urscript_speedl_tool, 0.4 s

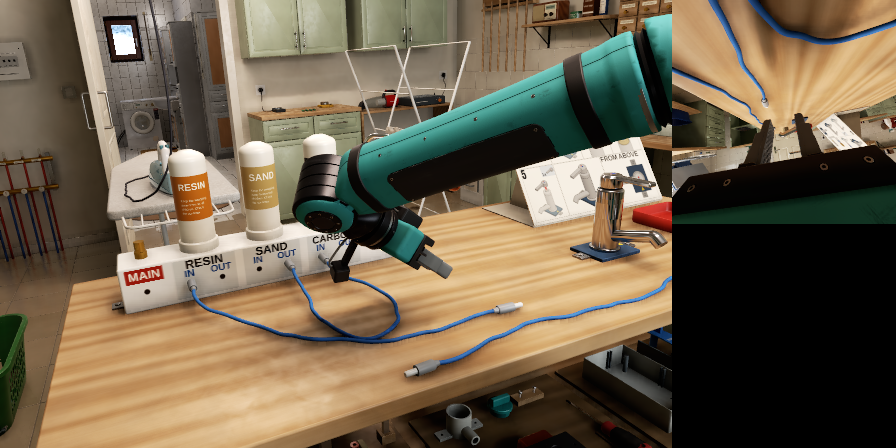R 132 307 723, 68 64 36, -46 -1 89, 30. Base. Camera 398, -2 30 95, 100 6 0

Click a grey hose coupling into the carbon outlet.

speedl(in_tool([-0.028, -0.061, 0.123, 0.20, -0.02, 0.18]), a=5)
rq_move(185)
set_base([0.000, 0.000, 0.000])
